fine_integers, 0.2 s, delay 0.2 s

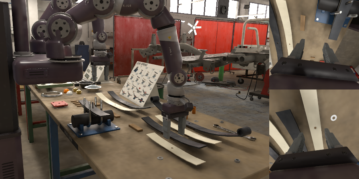R 415 -388 75, 0 0 -100, -100 0 0, 64. L 336 142 220, -1 0 -100, -100 1 1, 58. Base. Camera -170 -1039 425, 51 83 -20, 85 -52 2
41478,-38809,7535,-22189,22190,-13,6392,33647,14161,21972,22100,-22212,-31,5793,0,0,0

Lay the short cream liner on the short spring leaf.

41495,-38831,7002,-22180,22181,-142,6392,37907,23418,24613,22119,-22244,-158,5793,22,-15,-3
